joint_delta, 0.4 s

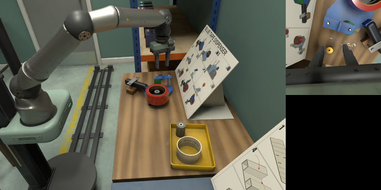R joints 10 46 47 69 -33 78 -78, 639 167 120, 0 0 -100, -93 -38 0, 44. Torso joints 391. Base. Camera 539 -724 589, 0 81 -59, 100 -3 -5

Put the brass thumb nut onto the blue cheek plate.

R448543514477464495396500 B500500500
